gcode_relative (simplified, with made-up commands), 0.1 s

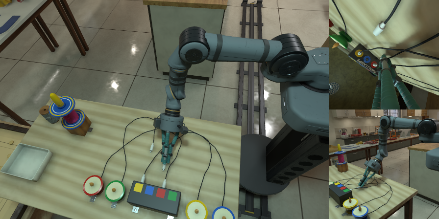R 550 337 31, -1 77 -64, 1 -64 -77, 9. Base. Camera 418 604 855, 20 -52 -83, -96 -26 -7

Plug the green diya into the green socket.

G91 G1 X-11.3 Y2.6 Z9.9 A0.0 B0.0 C0.0 S0.2
